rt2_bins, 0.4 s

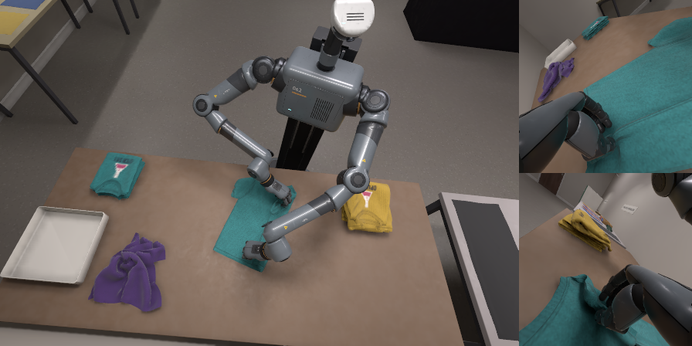R 380 33 36, 3 20 -98, 12 97 20, 17, tips 17 30 124, 25 63 125, 6 63 125, -14 63 121. L 653 14 31, -5 14 -99, -21 97 15, 17, tips 17 -30 123, 25 -63 125, 6 -63 125, -14 -64 121. Base. Camera 877 40 1085, -48 -13 -87, -39 92 7

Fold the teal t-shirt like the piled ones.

0 127 129 132 106 130 128 186 128 124 128 128 132 128 128 132 128 127 133 128 130 126 129 102 121 130 186 128 131 128 128 125 128 128 125 128 128 124 128 128 128 128
